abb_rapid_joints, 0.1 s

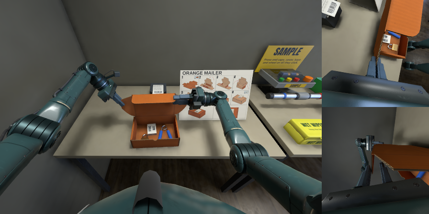R joints 42 9 0 49 97 -95 -12, 572 -108 219, 3 100 0, 22 -1 -98, 26. L joints 64 15 -35 41 68 -94 -77, 617 159 175, -4 -50 -87, -100 1 4, 2. Torso joints 455. Base. Head -4 43. Camera 111 -6 609, 73 -5 -68, -7 -100 0
T_ROB_R: MoveAbsJ [41.7,9.3,0.4,48.5,96.7,-94.7,-12.1], vmax, fine, tool0;
T_ROB_R: g_MoveTo 26.1;
T_ROB_L: MoveAbsJ [63.9,15.4,-34.8,41.5,67.7,-93.7,-77.2], vmax, fine, tool0;
T_ROB_L: g_MoveTo 2.3;
Set_torso [455.4];
Set_base [0.0,0.0,0.0];
Set_head [-4.0,43.0];

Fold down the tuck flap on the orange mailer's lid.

T_ROB_R: MoveAbsJ [42.4,11.7,1.2,47.5,97.5,-97.0,-7.6], vmax, fine, tool0;
T_ROB_R: g_MoveTo 36.1;
T_ROB_L: MoveAbsJ [63.8,15.2,-34.9,40.8,67.5,-93.5,-77.4], vmax, fine, tool0;
T_ROB_L: g_MoveTo 3.5;
Set_base [0.0,-0.1,0.0];
